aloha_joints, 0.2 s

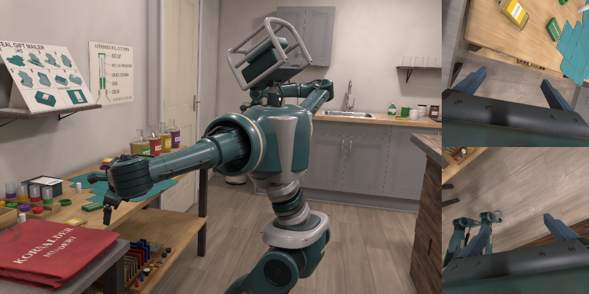R joints 22 117 -22 112 114 -83 10, 314 -475 258, 0 0 -100, 0 -100 0, 110. L joints 64 75 -79 119 68 -47 71, 464 274 94, 48 -29 -83, 27 -85 46, 110. Torso joints 346. Base. Camera -463 1142 574, 50 -84 -20, -85 -52 4
[1.112, 1.317, -1.385, 2.072, 1.182, -0.824, 1.243, 1.00, 0.384, 2.050, -0.385, 1.951, 1.998, -1.447, 0.171, 1.00, 0.346, 0.000, 0.000, 0.000]

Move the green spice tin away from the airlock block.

[1.037, 1.239, -1.274, 2.002, 1.247, -0.993, 1.454, 1.00, 0.384, 2.049, -0.390, 1.953, 1.995, -1.442, 0.172, 1.00, 0.348, 0.000, 0.000, 0.000]
